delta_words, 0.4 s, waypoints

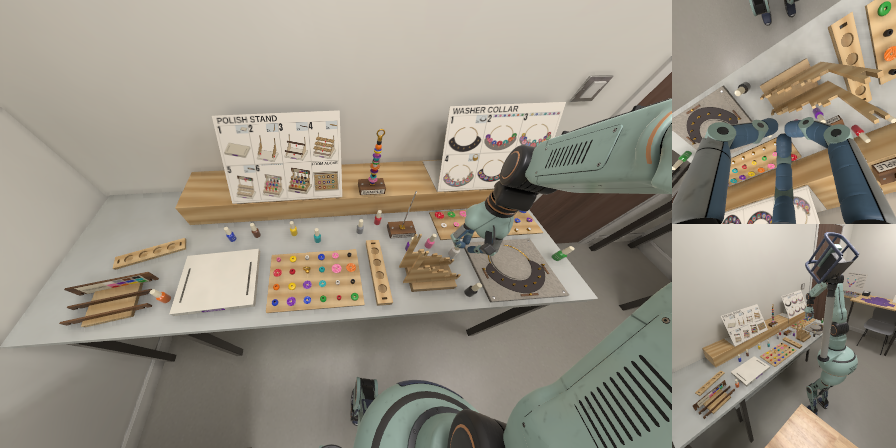R 344 508 311, 0 100 1, -57 -1 82, 8, tips 0 -16 143, 9 5 141, -9 5 141. Base. Head 9 53. Camera 1551, 0 80 60, 100 0 0

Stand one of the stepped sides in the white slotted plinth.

R left 7 down 72 near 3 cw 28 open 21t500494503i511506505m489506505
